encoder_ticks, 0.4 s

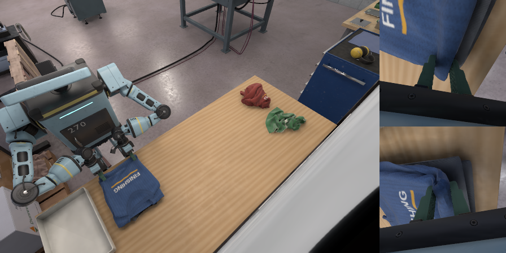R joints 81 26 -119 134 -150 89 29, 275 -99 70, 42 0 -91, -91 -1 -42, 26. L joints 55 35 -95 135 19 -99 8, 272 114 67, 42 2 -91, -91 -1 -42, 24. Torso joints 514. Base. Camera 1004 49 1207, -48 36 -80, 63 78 -3
2966,2341,690,3571,338,3056,2382,26,2677,2446,962,3582,2266,925,2138,24,514,0,0,2048

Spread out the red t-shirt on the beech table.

2975,2343,710,3609,376,3081,2388,41,2679,2439,980,3620,2302,883,2146,41,514,0,0,2048
